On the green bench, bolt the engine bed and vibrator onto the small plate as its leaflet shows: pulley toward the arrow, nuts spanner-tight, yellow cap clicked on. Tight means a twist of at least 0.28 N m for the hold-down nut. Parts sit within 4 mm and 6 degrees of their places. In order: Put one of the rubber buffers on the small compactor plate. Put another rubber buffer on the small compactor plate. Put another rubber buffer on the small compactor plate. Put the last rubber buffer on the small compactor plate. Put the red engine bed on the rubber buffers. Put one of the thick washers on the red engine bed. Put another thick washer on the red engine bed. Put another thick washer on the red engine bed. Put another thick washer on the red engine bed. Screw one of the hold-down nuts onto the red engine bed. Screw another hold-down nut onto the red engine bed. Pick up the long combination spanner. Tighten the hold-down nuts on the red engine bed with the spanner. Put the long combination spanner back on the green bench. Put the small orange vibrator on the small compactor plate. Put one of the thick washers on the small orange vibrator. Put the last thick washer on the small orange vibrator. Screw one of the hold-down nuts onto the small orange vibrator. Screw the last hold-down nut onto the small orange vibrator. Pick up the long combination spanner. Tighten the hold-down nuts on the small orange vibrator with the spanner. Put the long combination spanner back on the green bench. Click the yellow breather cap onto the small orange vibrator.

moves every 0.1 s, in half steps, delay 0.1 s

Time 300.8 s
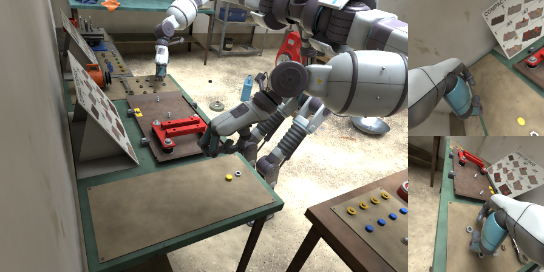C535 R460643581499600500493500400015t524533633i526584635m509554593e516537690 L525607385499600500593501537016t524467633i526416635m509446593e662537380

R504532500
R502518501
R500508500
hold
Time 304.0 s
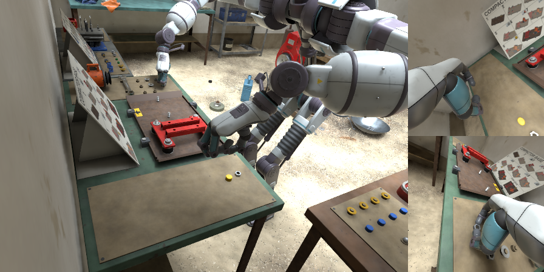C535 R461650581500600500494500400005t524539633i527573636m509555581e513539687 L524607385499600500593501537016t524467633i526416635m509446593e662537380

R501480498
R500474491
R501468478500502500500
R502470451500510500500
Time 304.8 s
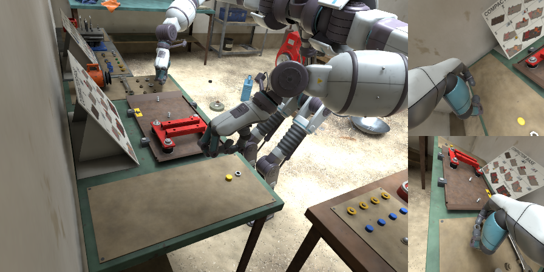C535 R462641563500600501481501402005t524539633i527573636m509555581e508537683 L524607385499600500593501537016t524467633i526416635m509446593e662537380

R504488395499524502500e438498440
R503488396499522502500e439506433
R503488396499522502500e440514427
R504490395499522502500e442520424
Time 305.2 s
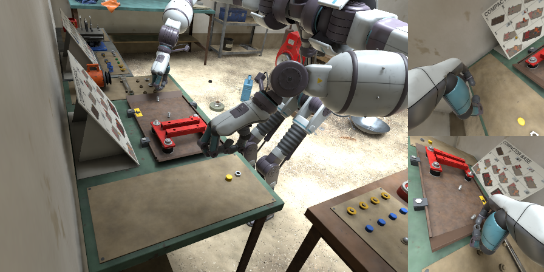C535 R462638540500600501465501407005t524539633i527573636m509555581e493537669 L524607385499600500593501537016t524467633i526416635m509446593e662537380

R504490395499524502500e445524418
R503490396499524502500e448526413
R503490396499524502500e450524410
R503492396499522502500e453524405
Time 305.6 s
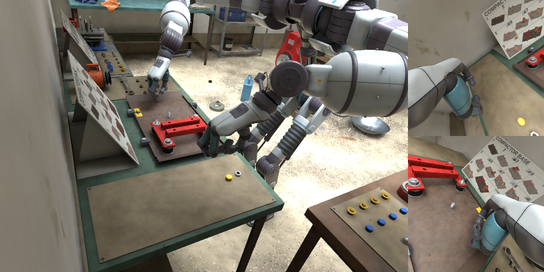C535 R463636518501600501449501414005t524539633i527573636m509555581e481541652 L524607385499600500593501537016t524467633i526416635m509446593e662537380

R503490396499522502500e458524396
R503490396501524503500e461522393
R503490396501524503500e466520389
R501492400501522503500e472518390
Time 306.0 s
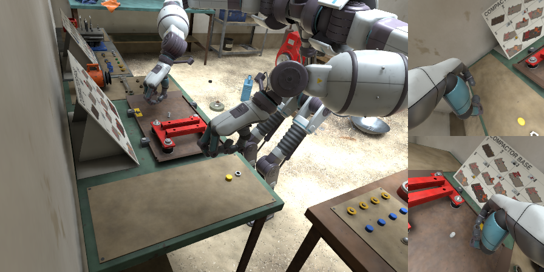C535 R463634495500600500434501424005t524539633i527573636m509555581e471546630 L524607385499600500593501537016t524467633i526416635m509446593e662537380

R503494405499520502500e479516394
R504496420499518502500
R503500437502514501500
R502506460502508501500
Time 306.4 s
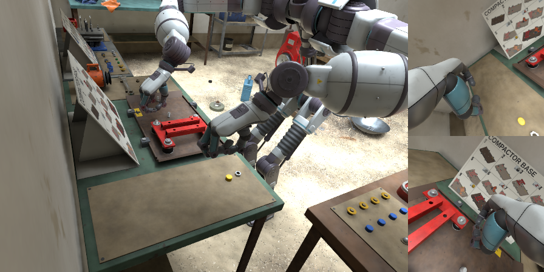C535 R464632476500600500424500435005t524539633i527574636m509555581e466549608 L524607385499600500593501537016t524467633i526416635m509446593e662537380

R501510478499504502500
R500508491
hold
hold
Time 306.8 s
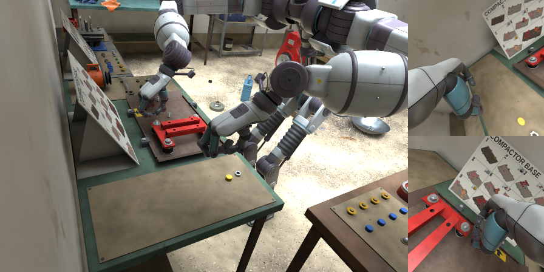C535 R464634472500600501422500437005t524539633i527574636m509555581e466552600 L524607385499600500593501537016t524467633i526416635m509446593e662537380

hold
hold
R502500497
R506500494
R508500491
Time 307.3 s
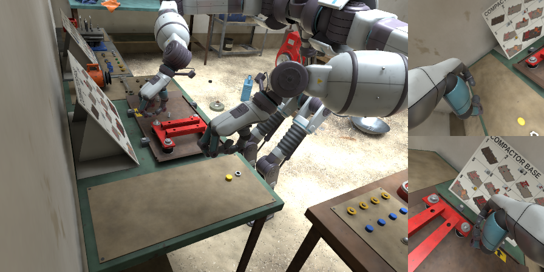C535 R464634471500600500422500437005t524539633i527574636m509555581e466552600 L524607385499600500593501537016t524467633i526416635m509446593e662537380

R508500491
R508500491
R508500491500502500500e498496487
R507500492
